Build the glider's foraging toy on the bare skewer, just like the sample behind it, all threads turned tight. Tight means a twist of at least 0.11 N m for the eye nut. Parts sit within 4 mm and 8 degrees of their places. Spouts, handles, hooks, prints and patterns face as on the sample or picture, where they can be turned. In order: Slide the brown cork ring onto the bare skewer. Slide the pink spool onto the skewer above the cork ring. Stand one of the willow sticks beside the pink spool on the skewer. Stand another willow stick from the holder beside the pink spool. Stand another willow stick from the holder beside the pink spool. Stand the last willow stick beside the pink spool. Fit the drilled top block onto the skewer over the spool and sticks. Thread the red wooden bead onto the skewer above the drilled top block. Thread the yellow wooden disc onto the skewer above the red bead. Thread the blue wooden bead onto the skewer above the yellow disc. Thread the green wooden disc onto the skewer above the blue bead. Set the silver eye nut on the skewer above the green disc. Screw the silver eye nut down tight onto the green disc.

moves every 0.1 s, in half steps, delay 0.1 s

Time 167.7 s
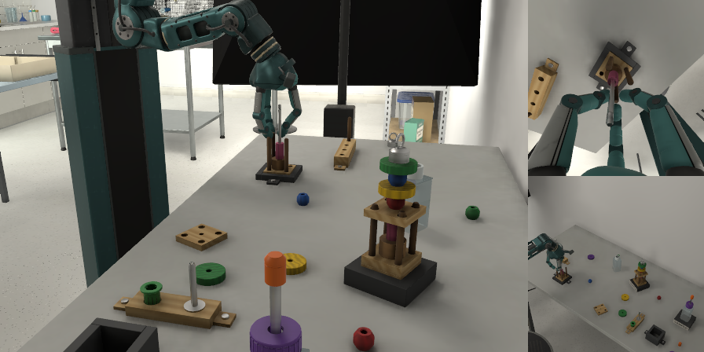C519 R504566525500600500402500518017t500483652i514508652m485509652e429514559

R502400501500496500500i501501500
R505402504499492502500
R534436527502482501500
R561480552502474501500
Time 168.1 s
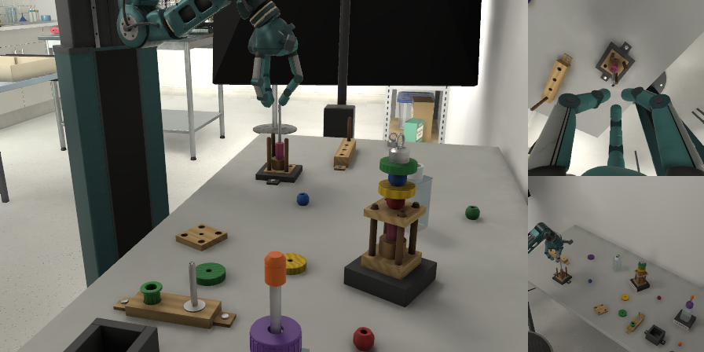C519 R504547525500600500401500515020t500481652i516509652m484509653e433514556

R579510570501470502500
R586518574500470500500
R588522575500470500500
R586522574501470498500
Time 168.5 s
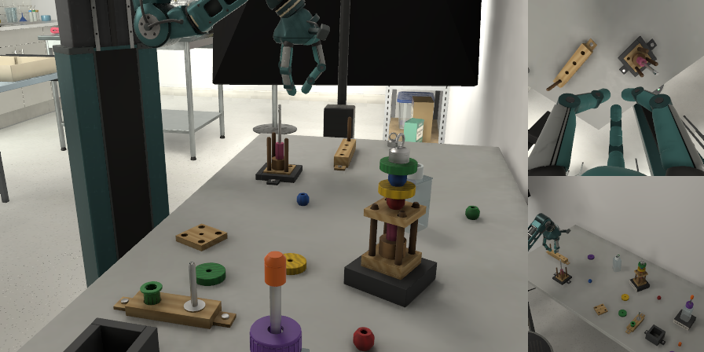C519 R519546537499600500400499495021t500481652i516509652m484509653e443514554

R586522574501470498500
R587522573502470499500
R587522573502470499500
R581526569501472498500
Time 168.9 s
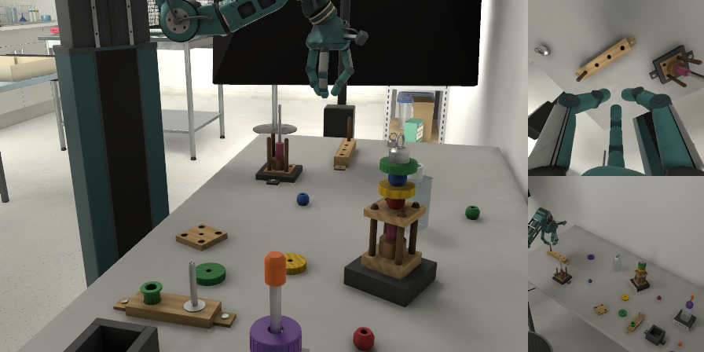C519 R537551553499600500403499474021t500481652i516509652m484509653e457511555

R563542555501478498500
R541558536501486498500
R518562516
R506554502
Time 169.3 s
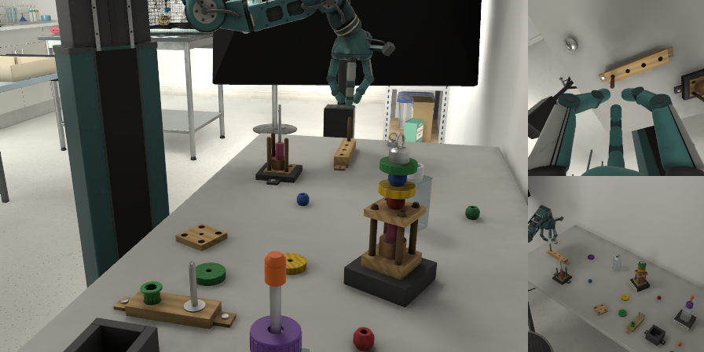C519 R550559564499600500409499459021t500481652i516509652m484509653e469506557

R499544496501500498500
R499532498
R500518500
hold
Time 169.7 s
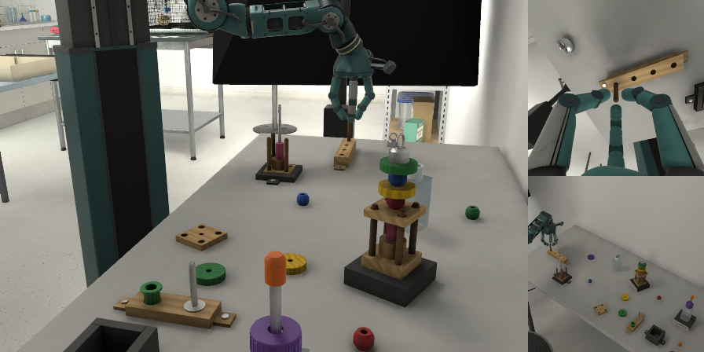C519 R551568564499600500409499458021t500481652i516509652m484509653e469506557

hold
hold
R495500503
R493500504
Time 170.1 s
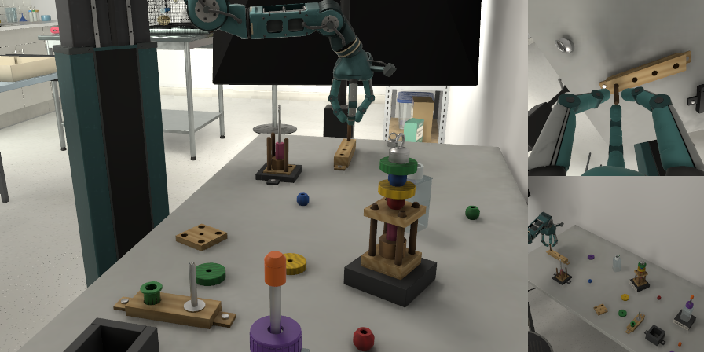C519 R551569565500600500409500458021t500481652i516509652m484509653e469506557

R493500504
hold
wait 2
R502500499t500504500i496498500m504497500
R503502497
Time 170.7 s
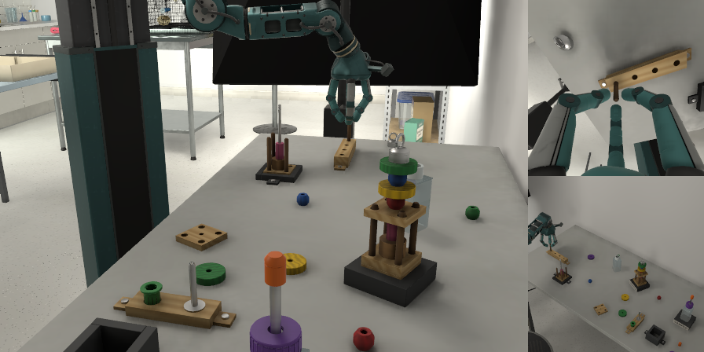C519 R550569565500600500409500458021t500481652i516509652m484509653e468506557

Rt500504501i496498500m505497500
Rt500504501i496498500m505497500
Rt500504500i496498500m505497500
R500498500t500506500i496498500m505497500
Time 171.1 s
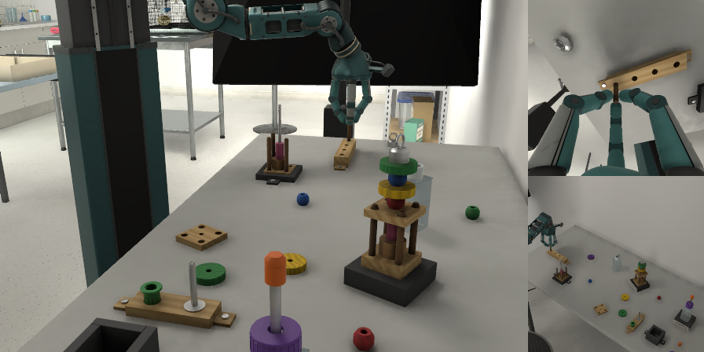C519 R550569565500600500409500458010t500486653i512507652m489506653e469506557

R500488500t500504500i498499500
R500472500t500503498i496497497m505497497
R500448500t500506495i491495494m509495493
R500430500t500509494i488493492m512493491
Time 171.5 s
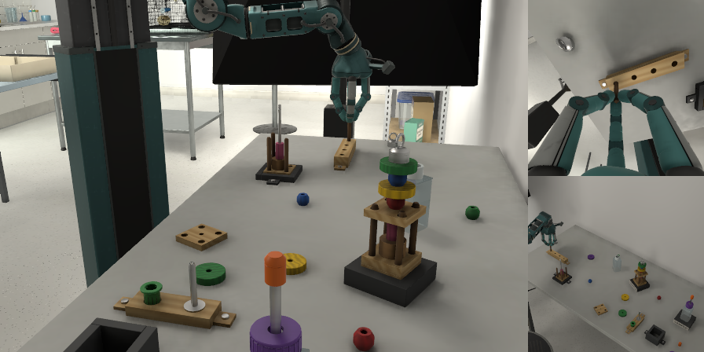C519 R550567565500600500409500458006t500489654i510506653m491505654e468506557

R500436500i489494494m511494493
R500456500t500508496
R500480500
Ri490494494
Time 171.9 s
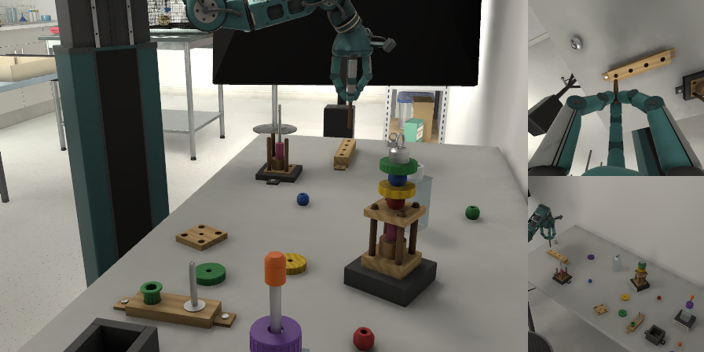C519 R550555565500600500409500458004t500489652i509505652m492504652e469506557

R500500500
hold
R499498498
R491496489
R482494478500498500500
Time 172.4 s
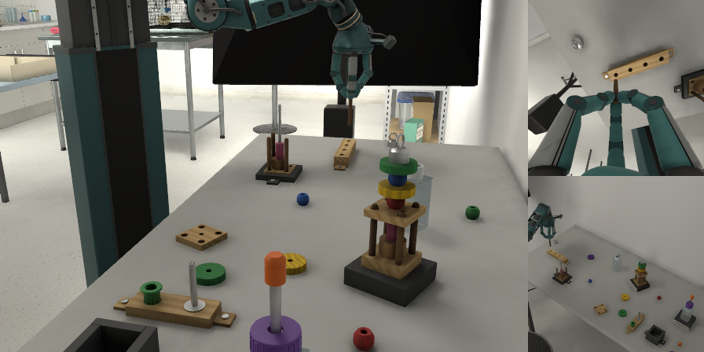C519 R550554565500600500409500458004t500489652i509505652m492504652e469506557

R463490457
R445484439500496500500
R433478425500494500500
R427476417500494500500
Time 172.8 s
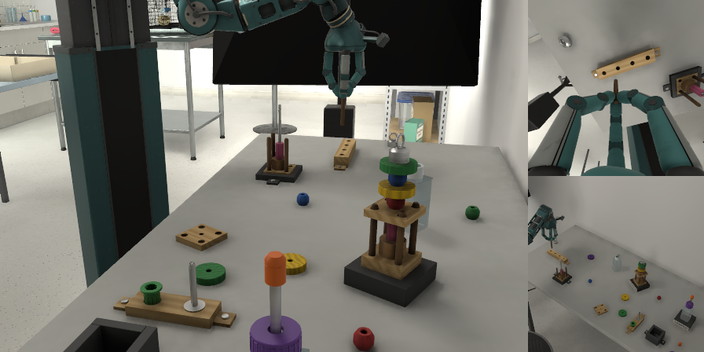C519 R543552557500600500410500457004t500489652i509505652m492504652e463508554

R426476414500496500500
R426476414499496502500
R426476414499494502500
R427480417499494502500
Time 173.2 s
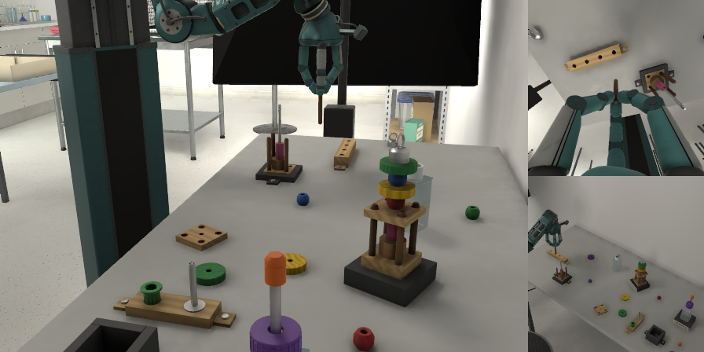C519 R528547540501600500411501454004t500489652i509505652m492504652e453511550

R435506426499496502500
R446536437499496502500
R467568463
R490582486
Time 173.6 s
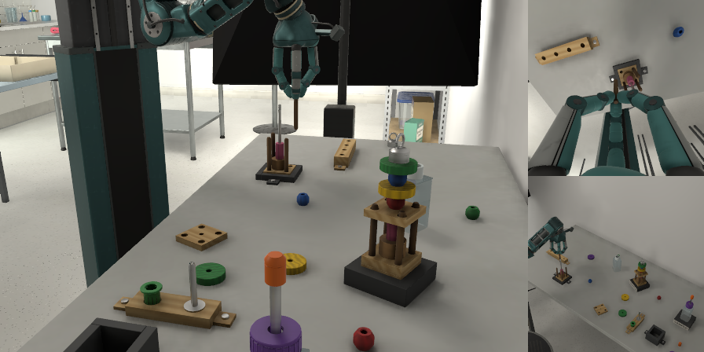C519 R514547524500600500413500451004t500489652i509505652m492504652e446513548

R500572500
R502546501
R500520500
R500506500
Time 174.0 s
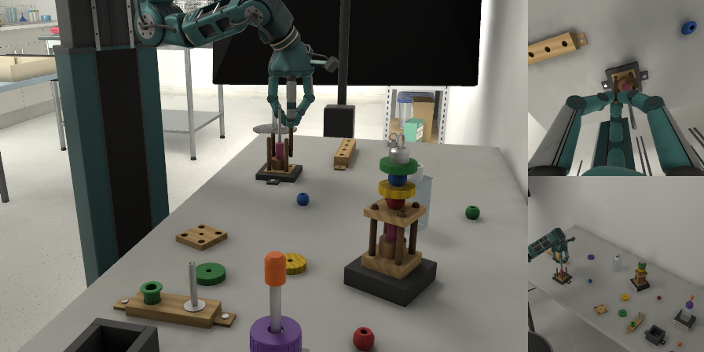C519 R513561523499600500413500450004t500489652i509505652m492504652e443513549

hold
R500500500
R500502500
R500508500
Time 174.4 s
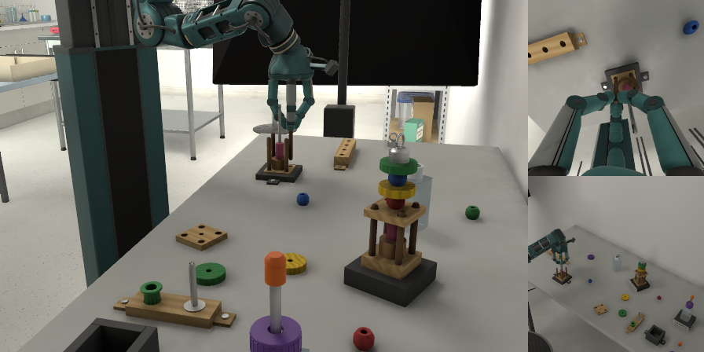C519 R513562523500600500413500450004t500489652i509505652m492504652e443513550

R500514500
R500516500
R500516500
R500516500
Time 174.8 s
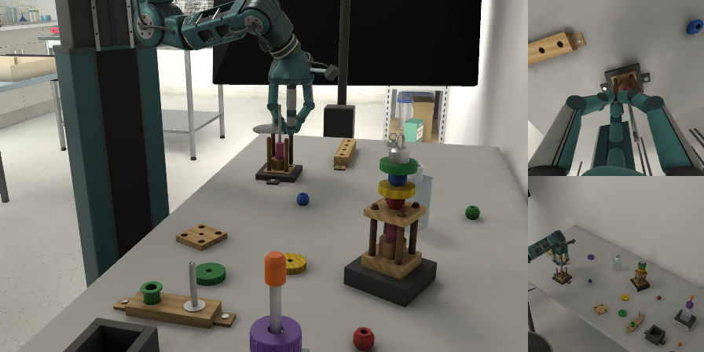C519 R513565523500600500413500450004t500489652i509505652m492504652e443513550

R500516500
R500516500
R500514500
R500508500
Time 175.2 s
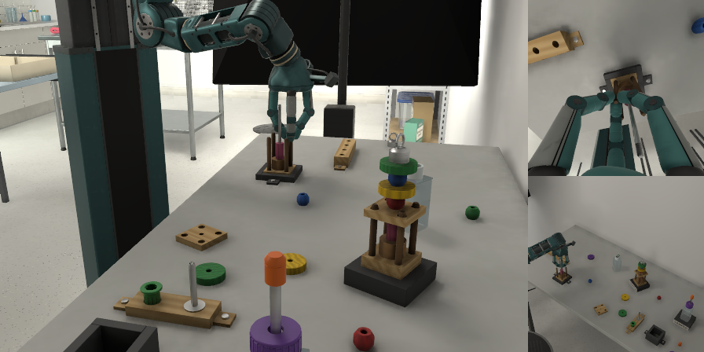C519 R513568523499600500413499450004t500489652i509505652m492504652e443513550

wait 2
R500502500t500504498i495497497m505497497
R500504500t500499500i499500500m501500500
Ri501500500m499500500
Rt500498500i501501500m499501500
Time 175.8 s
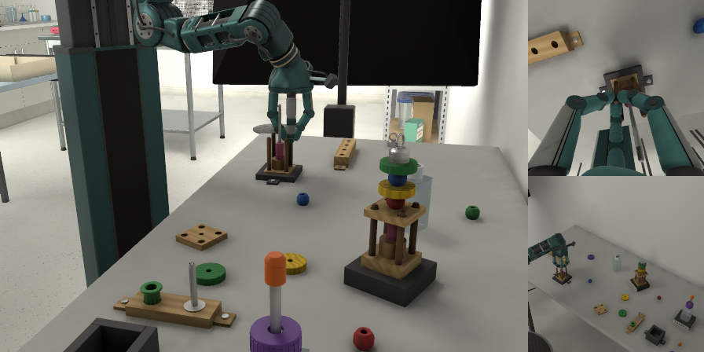C519 R513569523500600500413500450005t500488652i510506652m492505652e443513550

R500498500t500498500i502501500m498501500
R500494500t500498500i502501500m497501500
R500484500t500495500i505503500m494503500
R500472500t500496500i504502500
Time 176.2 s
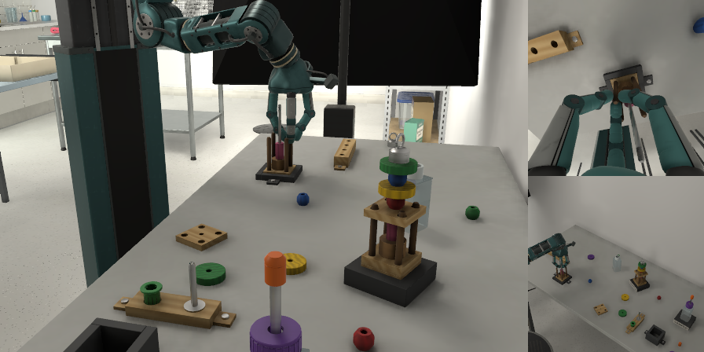C519 R513569523500600500413500450010t500486652i512507652m490506652e442514550

R500446500
R501426498m498501500
R501414498
R500416500
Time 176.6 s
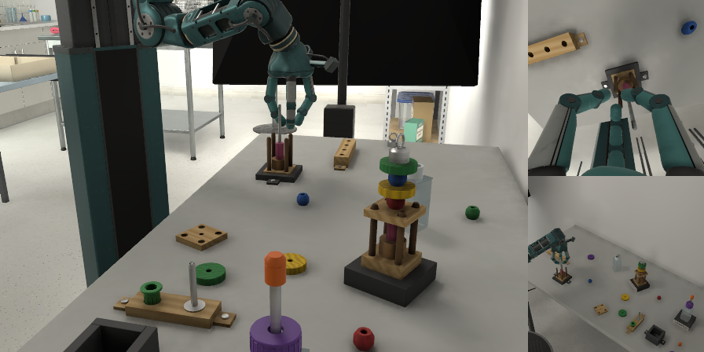C519 R513559523500600500413500450019t500482652i515509652m485509652e443513549

R500434500
R500460500
R500482500
hold
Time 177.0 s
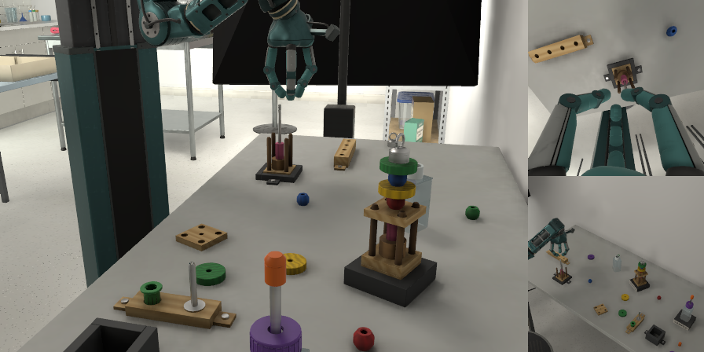C519 R513545523500600500413500450019t500482652i515509652m485509652e446513547

hold
hold
R498502493498502501500t500494500i506503500m495503500
R493506483496504501500t500488500i510506500m490506500
R485512466493508502500t500484500i514508500m486508500
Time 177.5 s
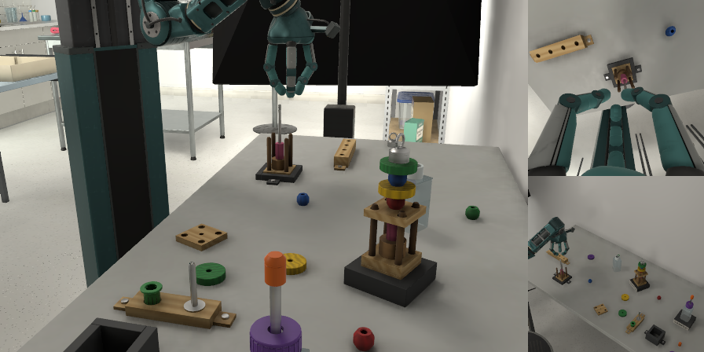C519 R513544522499600499413499451022t500480652i516509652m484509652e447513547

R477518451488512505500t500483500i516509500m484509500
R471524432481518507500t500483500i516509500m483510500
R465530418479520508500t500485500i515508500m485508500
R459532410477522508500
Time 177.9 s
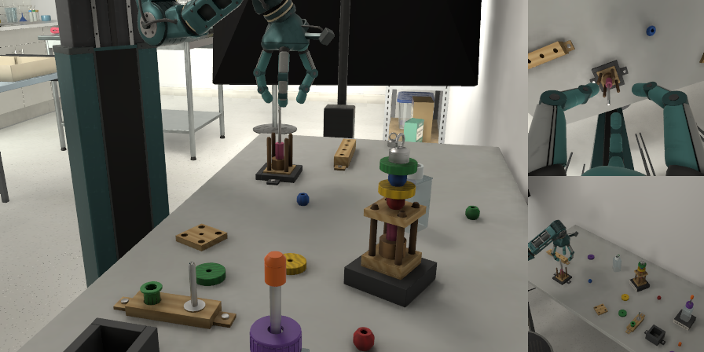C519 R508548512496600491409493459062t500460652i534519652m466519652e445513547

R457534407477522508500
R457534407474522509500
R459534408474524509500
R460532406474524509500
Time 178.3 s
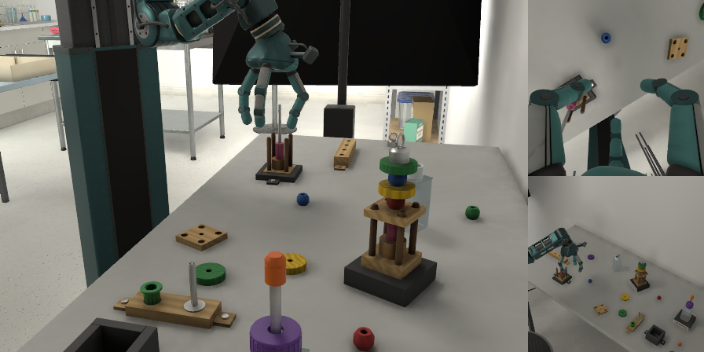C519 R499555493488597477405482475082t500451652i543525652m457525652e443513546

R460534406474522509500
R460534406474522509500
R460534406474522509500
R460532404475524507500
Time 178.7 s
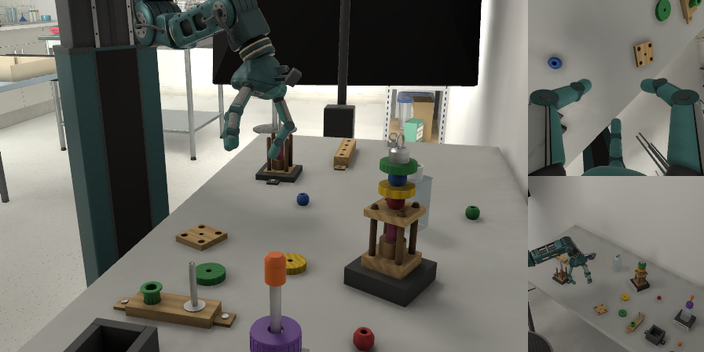C519 R490562474477590464404473495083t500450652i543525652m457525652e444512543

R460534406475524507500
R461534409475522507500
R464536414477520508500
R469544430484514505500
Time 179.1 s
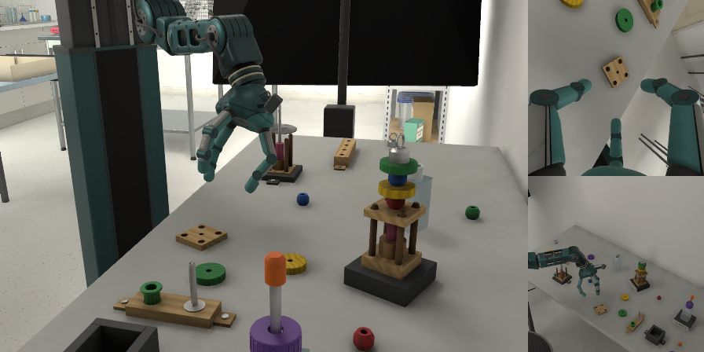C519 R481568454465581454407468516083t500450652i543525652m457525652e446511537

R473552450489508503500
R477550466
R482540476
R486528479
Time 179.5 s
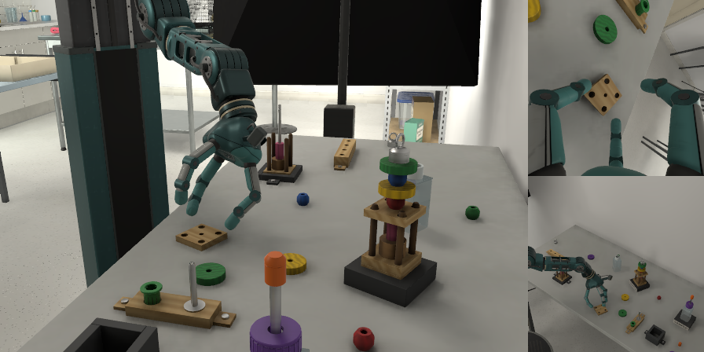C519 R475578442458576450409467526083t500450652i543525652m457525652e449508529

R488522484
R493512489
hold
hold
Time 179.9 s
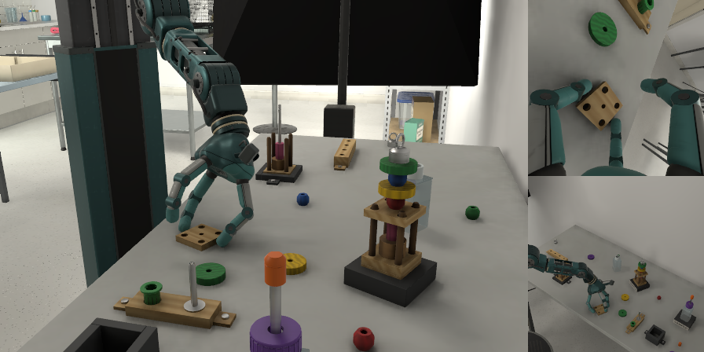C519 R473582439459576450409468526082t500451652i543525652m457525652e450506524

R499506502t500503500i498499500m502499500
R501506504t500508500i493496500m507496500
R501508504t500501500i499499500m501499500
Rt500504500i494496500m506497500
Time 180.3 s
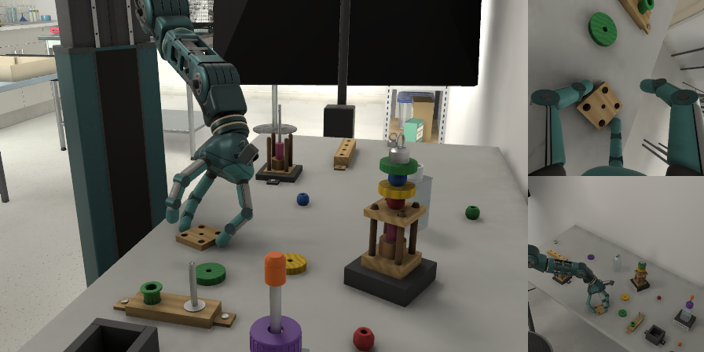C519 R473583439459576450409468525077t500454652i541524652m459523652e450506524

Rt500507499i490494498m510494498
R499502502t500509499i487493498m512493498
R499492502t500509499i490494498m510494498
R499476502t500510499i493496499m511494498
